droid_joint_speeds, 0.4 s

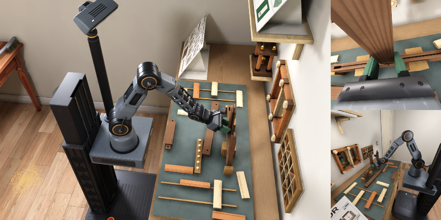R joints -16 24 122 28 -27 -17, 589 106 126, 87 2 -50, 2 -100 -1, 39. Torso joints 502. Base. Camera 477 -956 1322, -13 68 -72, 99 16 -3

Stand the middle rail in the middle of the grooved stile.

[0.01, 0.08, -0.01, -0.09, -0.06, 0.10, 0.44, 0.000, 0.000, 0.000, 0.000]
